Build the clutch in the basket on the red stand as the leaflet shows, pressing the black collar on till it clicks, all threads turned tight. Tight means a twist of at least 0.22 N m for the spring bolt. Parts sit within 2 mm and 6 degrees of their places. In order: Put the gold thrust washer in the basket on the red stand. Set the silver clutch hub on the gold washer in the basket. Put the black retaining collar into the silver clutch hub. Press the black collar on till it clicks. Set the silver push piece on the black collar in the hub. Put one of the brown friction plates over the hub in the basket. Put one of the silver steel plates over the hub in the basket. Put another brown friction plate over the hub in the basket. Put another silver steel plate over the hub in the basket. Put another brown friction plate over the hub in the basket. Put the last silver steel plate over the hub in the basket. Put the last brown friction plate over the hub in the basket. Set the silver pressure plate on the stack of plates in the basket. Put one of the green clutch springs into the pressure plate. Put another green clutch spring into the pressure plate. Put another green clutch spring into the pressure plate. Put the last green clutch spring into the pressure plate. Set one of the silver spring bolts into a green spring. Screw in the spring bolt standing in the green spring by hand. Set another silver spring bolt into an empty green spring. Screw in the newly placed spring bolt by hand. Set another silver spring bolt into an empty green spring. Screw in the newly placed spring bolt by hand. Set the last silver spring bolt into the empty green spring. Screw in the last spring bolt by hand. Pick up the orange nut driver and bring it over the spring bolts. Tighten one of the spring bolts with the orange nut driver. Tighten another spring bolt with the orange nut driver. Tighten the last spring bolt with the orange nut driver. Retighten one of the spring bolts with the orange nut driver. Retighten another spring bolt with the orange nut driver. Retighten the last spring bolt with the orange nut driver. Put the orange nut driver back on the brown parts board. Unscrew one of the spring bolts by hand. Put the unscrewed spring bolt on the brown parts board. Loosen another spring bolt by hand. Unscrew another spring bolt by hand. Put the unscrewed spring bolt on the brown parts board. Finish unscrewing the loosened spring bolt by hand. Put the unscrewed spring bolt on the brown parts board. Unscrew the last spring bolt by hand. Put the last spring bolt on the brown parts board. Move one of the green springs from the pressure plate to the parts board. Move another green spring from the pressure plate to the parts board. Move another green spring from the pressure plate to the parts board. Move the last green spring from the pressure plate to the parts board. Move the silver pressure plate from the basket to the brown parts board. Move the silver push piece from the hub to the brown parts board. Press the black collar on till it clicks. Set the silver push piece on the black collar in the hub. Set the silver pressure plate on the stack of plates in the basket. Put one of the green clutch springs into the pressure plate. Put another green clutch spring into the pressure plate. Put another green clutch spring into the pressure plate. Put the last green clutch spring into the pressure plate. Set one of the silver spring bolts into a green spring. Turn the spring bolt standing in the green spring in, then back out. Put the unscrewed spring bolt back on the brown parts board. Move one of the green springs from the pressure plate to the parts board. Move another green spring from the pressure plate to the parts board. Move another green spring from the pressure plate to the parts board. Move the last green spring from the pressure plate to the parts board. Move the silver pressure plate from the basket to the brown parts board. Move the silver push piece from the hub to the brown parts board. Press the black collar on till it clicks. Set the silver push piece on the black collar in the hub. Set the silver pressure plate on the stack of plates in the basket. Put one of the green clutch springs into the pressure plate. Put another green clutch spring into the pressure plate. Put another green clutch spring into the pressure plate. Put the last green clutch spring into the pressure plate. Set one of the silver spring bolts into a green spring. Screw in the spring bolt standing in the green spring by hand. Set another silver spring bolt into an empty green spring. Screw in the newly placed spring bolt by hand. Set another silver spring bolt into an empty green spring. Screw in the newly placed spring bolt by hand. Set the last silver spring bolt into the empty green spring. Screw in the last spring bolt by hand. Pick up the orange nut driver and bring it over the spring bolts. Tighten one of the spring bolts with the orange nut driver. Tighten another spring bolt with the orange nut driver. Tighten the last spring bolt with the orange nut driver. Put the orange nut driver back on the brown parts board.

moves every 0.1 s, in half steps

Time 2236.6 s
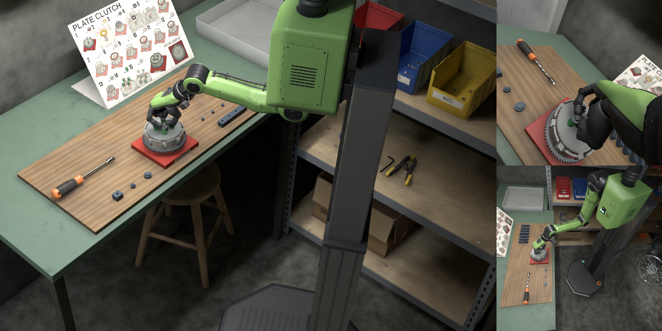C543 R451832652500600500407500536000t510536606i527554608m507544570r490542562e546790632

Rt501497500i500505500
Rt506497500i495504500
Rt509497500i492504500
Rt508499500i493501500
Rt505502499i497497499
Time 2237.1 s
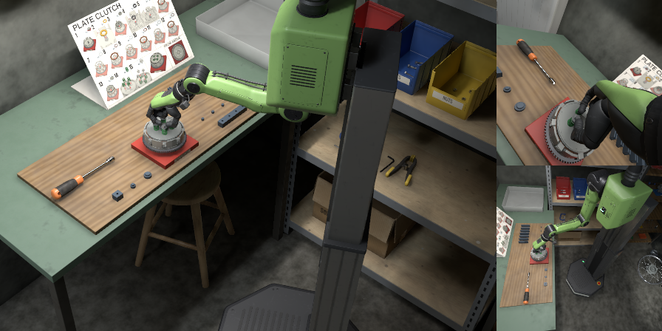C543 R451832652500600500407500536004t518532606i519559608m507544570r490542562e546790632

Rt502506498i500492498
Rt500509497i501490497
Rt498508498i501491498
Ri501492497
hold
Rt499509496i502492496
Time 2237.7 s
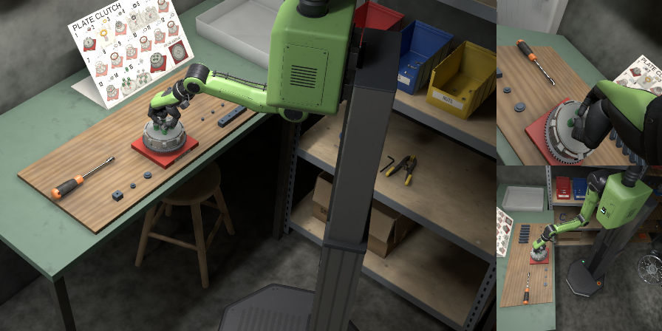C543 R451832652500600500407500536000t518534607i519555609m507544570r490542562e546790632

Rt498509495
Rt498510495
Ri501491495
Rt499510496
Rt501510496i501491496
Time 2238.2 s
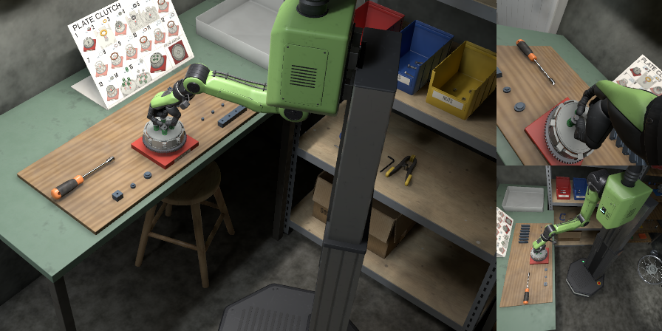C543 R451832652500600500407500536000t514536607i522554609m507544570r490542562e546790632

Rt497502499i503498499
Rt496499499i504501499
Rt496497499i502503499
Rt500497500i501504500
Rt504497500i497504500
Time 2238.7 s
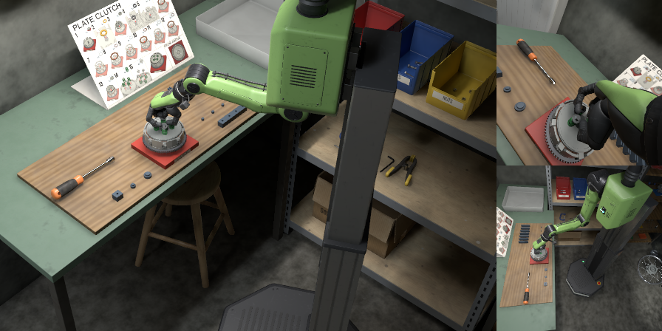C543 R451832652500600500407500536000t509535606i527556608m507544570r490542562e546790632

Rt508497500i493504500
Rt509498500i492503500
Rt506500500i495499500
Rt503504499i498494499
Rt501508498i501490498
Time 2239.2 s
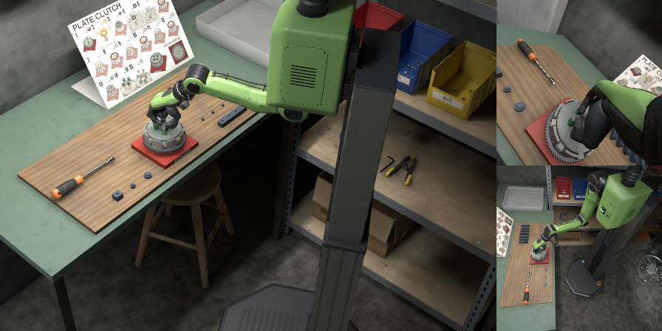C543 R451832652500600500407500536002t519534606i519557608m507544570r490542562e546790632

Rt500509497i501490497
Rt498508497
Ri502492496
Rt498508496
Rt498509496
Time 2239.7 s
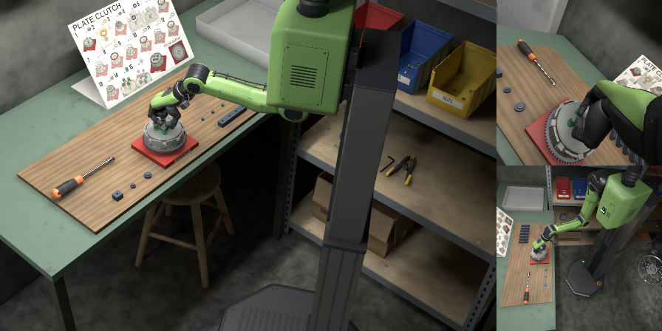C543 R451832652500600500407500536000t518535607i520554609m507544570r490542562e546790632

hold
Rt498510496
Ri501491496
hold
hold
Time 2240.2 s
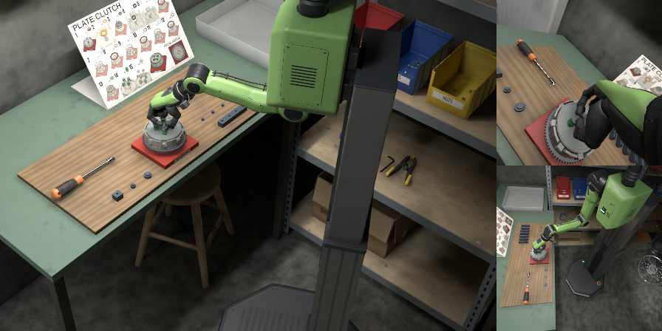C543 R451832652500600500407500536000t515536607i523554609m507544570r490542562e546790632

Rt495500499i503500499
Rt494499499i504502499
Rt496499499i503503499
Rt501498500i499504500
Rt506497500i494504500
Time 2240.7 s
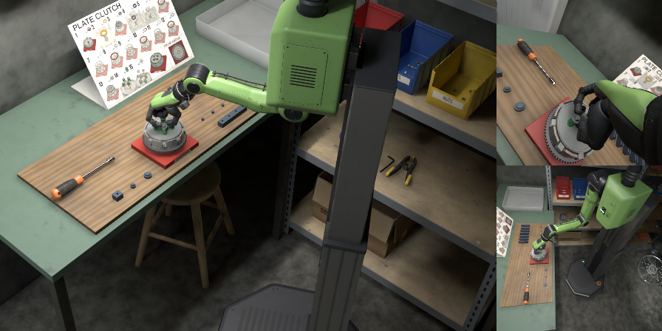C543 R451832652500600500407500536000t510535606i527556608m507544570r490542562e546790632

Rt509497500i492503500
Rt508499500
Rt504502499i497497499
Rt501506498i500492498
Rt500509497i501489497
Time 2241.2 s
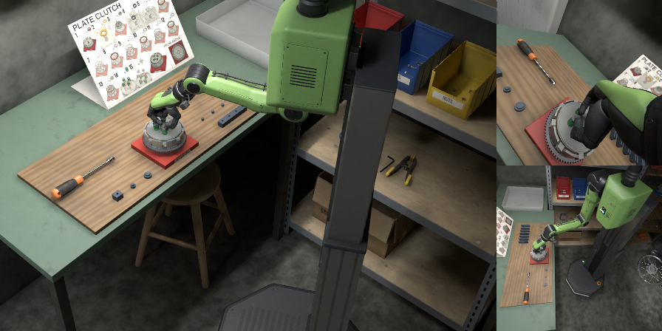C543 R451832652500600500407500536001t519534606i519556607m507544570r490542562e546790632

Rt499508497
Ri502492496
Rt498509496
hold
Rt497509495i501491495
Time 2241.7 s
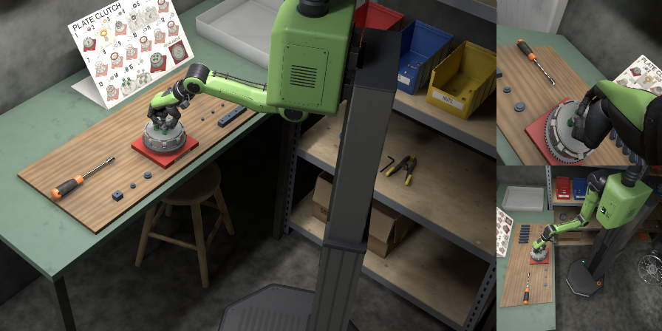C543 R451832652500600500407500536000t517535607i520555609m507544570r490542562e546790632

Rt498510496
Ri501491496
Rt500510496
Ri501491496
Rt497501499i504498499
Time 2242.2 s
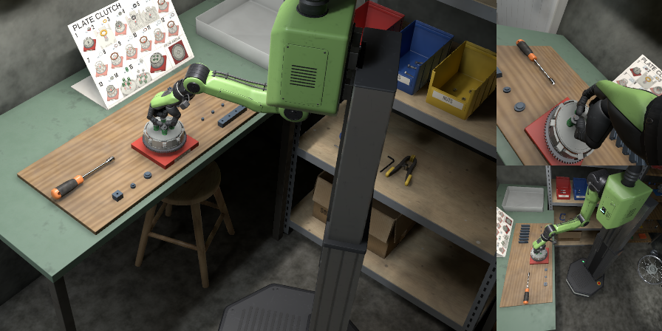C543 R451832652500600500407500536000t513536607i523554609m507544570r490542562e546790632

Rt495499499i504501499
Rt496498499i503503499
Rt500497500i500504500
Rt505497499i496504500
Rt509497500i492504500
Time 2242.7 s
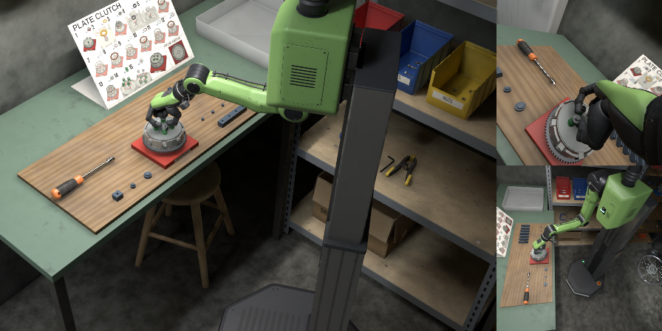C543 R451832652500600500407500536002t511534606i526557608m507544570r490542562e546790632

Rt509498500i493503500
Rt506501500i496499500
Rt502505498i499493498
Rt500509497i501489497
Rt498508497i501490496
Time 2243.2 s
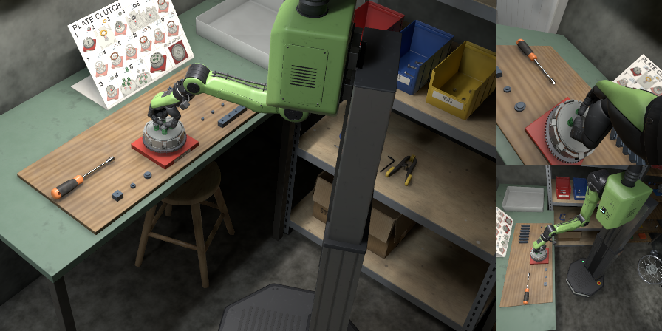C543 R451832652500600500407500536001t519534606i519555608m507544570r490542562e546790632

Rt498508497
Ri502492496
Rt499509496
Rt499509496
Rt498509496i501492496
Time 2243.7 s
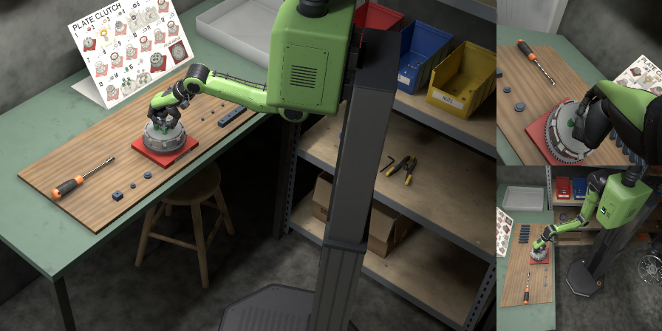C543 R451832652500600500407500536000t517535607i520555608m507544570r490542562e546790632

Rt498510496
Ri501491496
Rt499510496
Rt496502499i504498499
Rt495500499i503500499
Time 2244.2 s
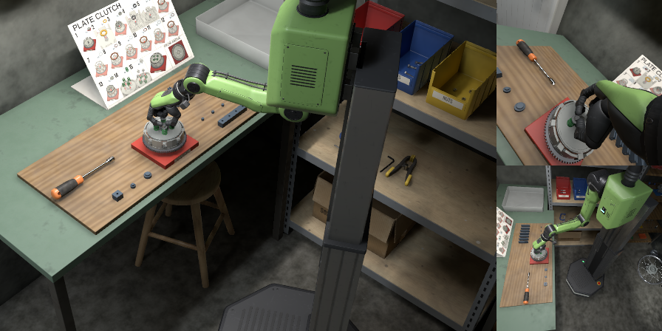C543 R451832652500600500407500536000t513536607i524553609m507544570r490542562e546790632

Rt495499499i503503499
Rt498498499
Rt503497499i498504500
Rt508497500i494504500
Rt509498500i491503500
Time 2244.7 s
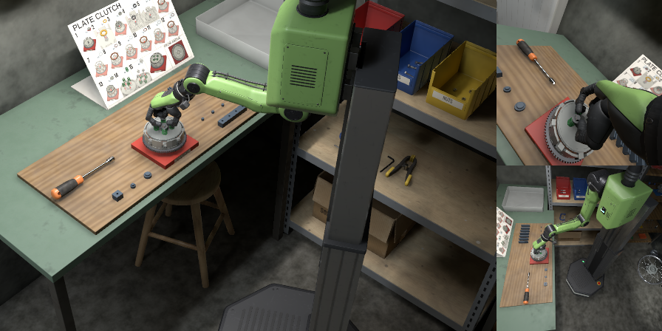C543 R451832652500600500407500536003t513533606i524558608m507544570r490542562e546790632

Rt507500500i494500500
Rt503503499i498495499
Rt501507498i501491498
Rt500509498i502490497
Rt498508498
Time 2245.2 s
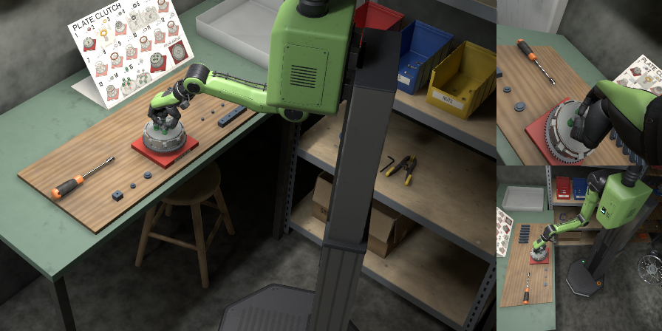C543 R451832652500600500407500536001t519534606i519555608m507544570r490542562e546790632

Rt498508497i501492496
Rt498508496
Rt499509495i502492495
Rt498509496
Rt498510496i502491496
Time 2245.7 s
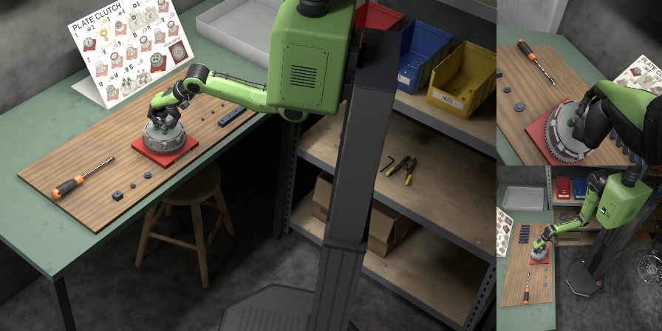C543 R451832652500600500407500536000t517535607i521555609m507544570r490542562e546790632

hold
Rt499510496
Ri499491495
Rt496501499i503499499
Rt495499498i504502499
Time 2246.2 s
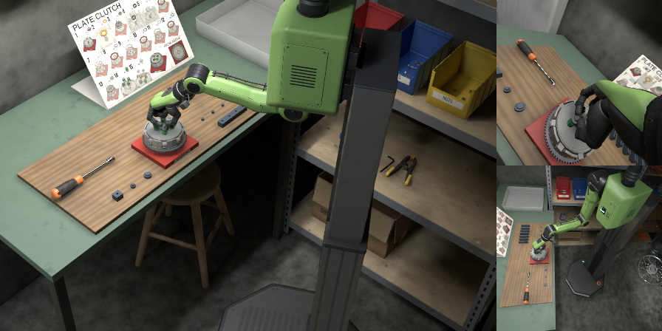C543 R451832652500600500407500536000t512536607i525553609m507544570r490542562e546790632

hold
Rt501497499i500504500
Rt506497500i495504500
Rt509497500i492504500
Rt508499500i493502500
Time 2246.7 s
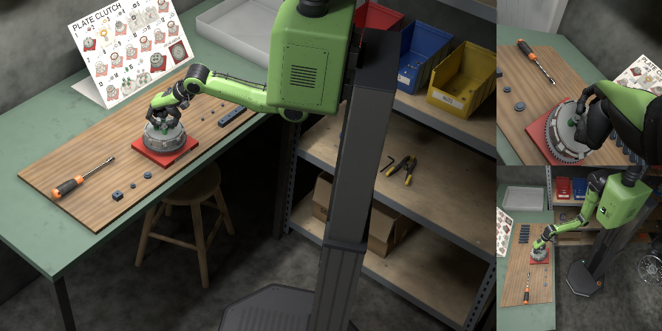C543 R451832652500600500407500536004t514533606i522559608m507544570r490542562e546790632

Rt505502500i497498500
Rt502505499i500492498
Rt501508498i502489497
Rt499508498
Rt498508497i501492496
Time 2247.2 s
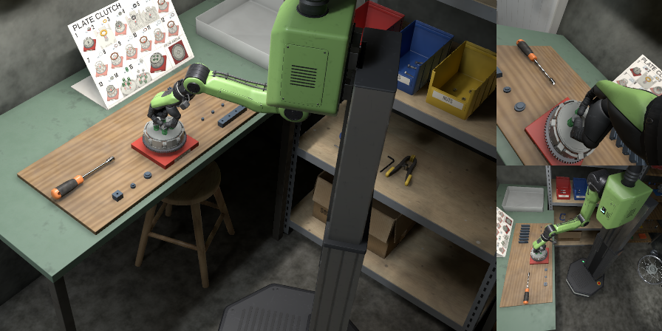C543 R451832652500600500407500536001t519534607i520555609m507544570r490542562e546790632

hold
Rt498509496
Ri502492496
Rt498510496
Ri503491496
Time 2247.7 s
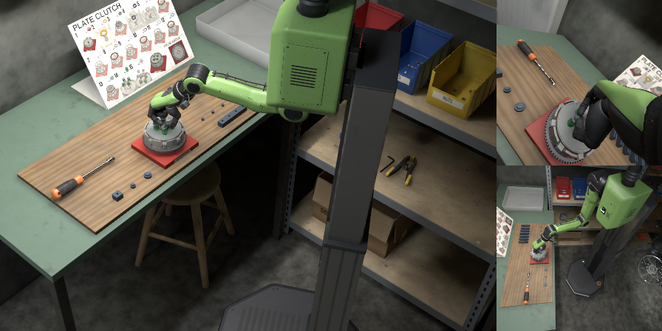C543 R451832652500600500407500536000t516535607i520555609m507544570r490542562e546790632

hold
Rt500510495
Rt497501499i501499499
Rt496499499i502502499
Rt497497500i503503500
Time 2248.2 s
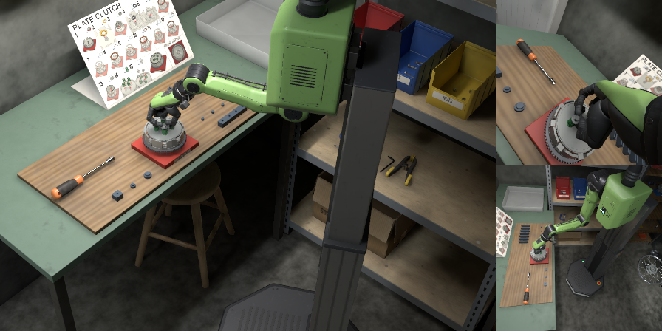C543 R451832652500600500407500536000t510537606i525553608m507544570r490542562e546790632

Rt499497500i501504500
Rt504497500i497504500
Rt509497500i493504500
Rt509498500i492502500
Rt506500499i495499499
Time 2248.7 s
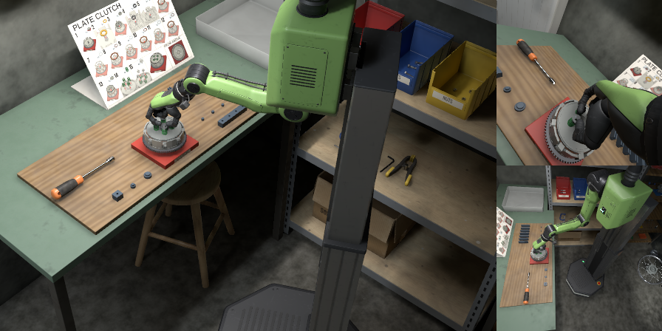C543 R451832652500600500407500536004t517532606i521559608m507544570r490542562e546790632

Rt502504498i498494498
Rt501508497i501490497
Rt501509498i502490498
Rt499508497i502492497
Rt498508497
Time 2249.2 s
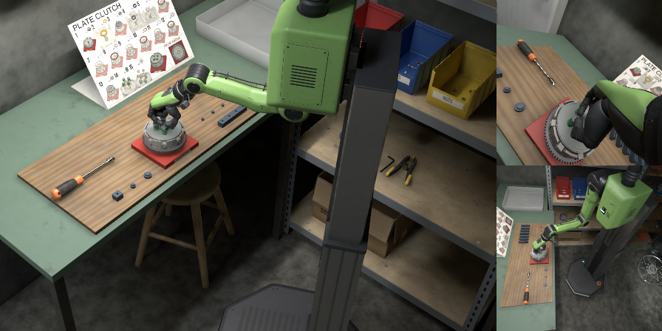C543 R451832652500600500407500536000t518534607i520554609m507544570r490542562e546790632

Rt499508496
Rt499509496
Rt499509496i501492496
Rt498510496
hold
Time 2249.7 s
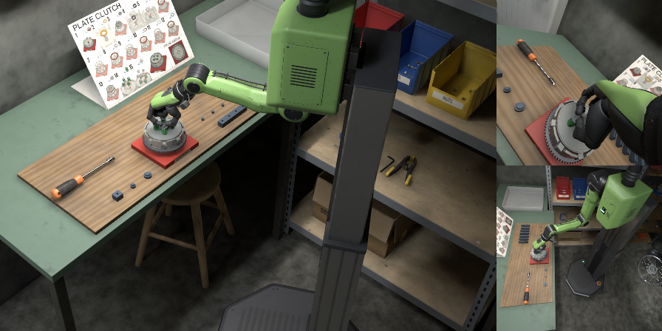C543 R451832652500600500407500536000t515535607i524554609m507544570r490542562e546790632

Ri498492496
hold
Rt497500499i502500499
Rt496499499i503503499
Rt497498499
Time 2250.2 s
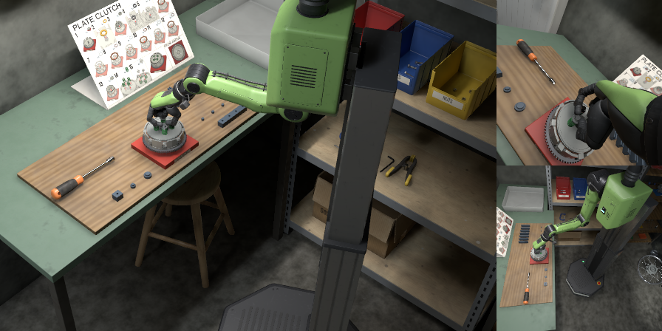C543 R451832652500600500407500536000t511536606i526553608m507544570r490542562e546790632

Rt502497500i499505501
Rt506497500i494504500
Rt509498500i491503500
Rt507499500i493501500
Rt504502499i497497499
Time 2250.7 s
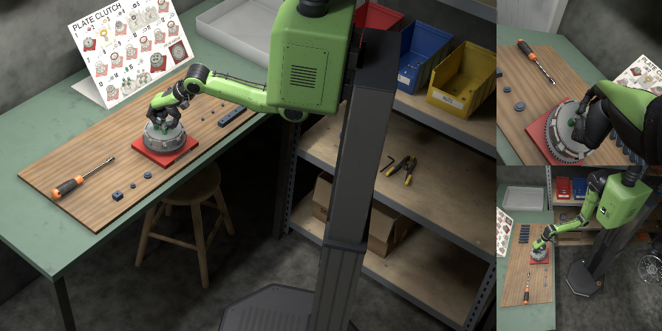C543 R451832652500600500407500536004t518533606i519559608m507544570r490542562e546790632

Rt501506498i500492498
Rt501509498i502489497
Rt499508498
Rt499508497i502492496
Rt499508496
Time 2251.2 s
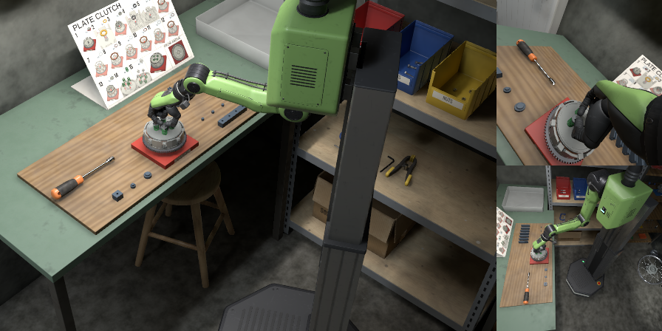C543 R451832652500600500407500536000t517535607i519555609m507544570r490542562e546790632

Rt499508496i501492495
Rt499509496
Rt499509496i501492496
Rt499510496
Ri502491496
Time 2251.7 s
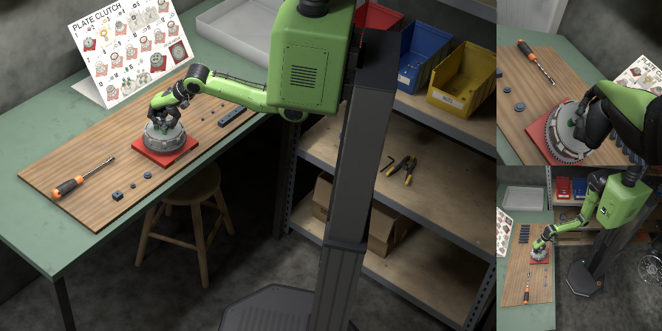C543 R451832652500600500407500536000t515535607i521554609m507544570r490542562e546790632

hold
Rt496501499i503499499
Rt495499499i502502499
Ri502504500
Rt500497500i500504500
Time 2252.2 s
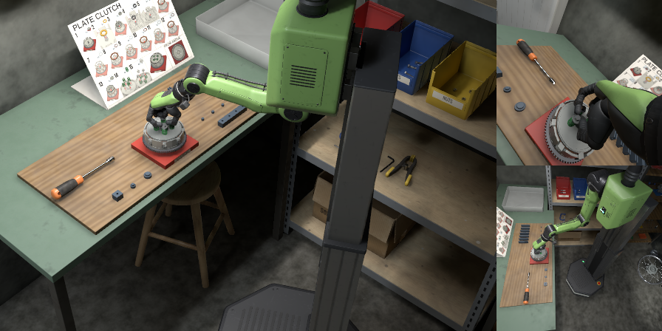C543 R451832652500600500407500536000t509536606i527555608m507544570r490542562e546790632

Rt505497500i496504500
Rt509497500i493503500
Rt509498500i493502500
Rt506501500i496499500
Rt502505498i499494498
